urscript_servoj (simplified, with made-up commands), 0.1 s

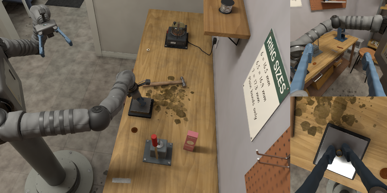R joints 86 20 -106 75 -129 73 45, 686 -95 59, 36 -1 -93, -4 -100 0, 17. L joints 29 40 6 142 -92 88 -43, 327 100 433, 9 -98 -20, -99 -6 -11, 124. Camera 349 -877 1174, 26 57 -78, 91 -41 1
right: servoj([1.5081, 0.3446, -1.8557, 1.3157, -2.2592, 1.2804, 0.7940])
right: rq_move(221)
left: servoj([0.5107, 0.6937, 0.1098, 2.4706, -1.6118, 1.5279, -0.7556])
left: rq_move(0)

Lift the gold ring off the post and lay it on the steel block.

right: servoj([1.5071, 0.3444, -1.8560, 1.3151, -2.2596, 1.2799, 0.7947])
right: rq_move(189)
